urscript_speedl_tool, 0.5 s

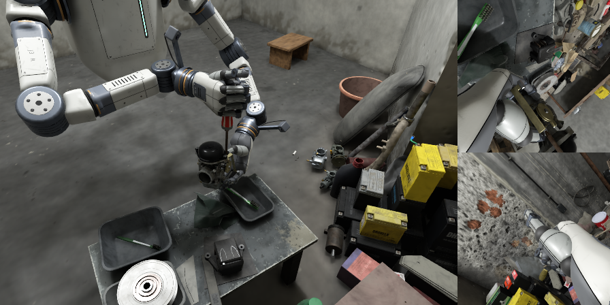R 55 296 571, 99 5 15, 15 -1 -99, 0, tips 66 95 80, 22 43 71, 5 42 72, -11 38 70, -29 45 74. L -24 515 542, -57 -26 -78, -1 -95 32, 51, tips 12 -12 124, 23 -69 125, 5 -86 125, -17 -84 122, -26 -74 109. Camera 916, -1 64 77, 100 2 0

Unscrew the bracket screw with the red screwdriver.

speedl(in_tool([0.003, -0.092, -0.039, 1.33, 0.02, -0.05]), a=5) # right
rq_move(255) # right
set_thumb([0.000, 0.000, 0.000]) # right
set_index([0.000, 0.000, 0.000]) # right
set_middle([0.000, 0.000, 0.000]) # right
set_ring([0.000, 0.000, 0.000]) # right
set_little([0.000, 0.000, 0.000]) # right
speedl(in_tool([-0.012, 0.004, -0.002, -0.14, -0.62, -0.17]), a=5) # left
rq_move(159) # left
set_thumb([0.000, 0.000, 0.000]) # left
set_index([0.000, 0.000, 0.000]) # left
set_middle([0.000, 0.000, 0.000]) # left
set_ring([0.000, 0.000, 0.000]) # left
set_little([0.000, 0.000, 0.000]) # left
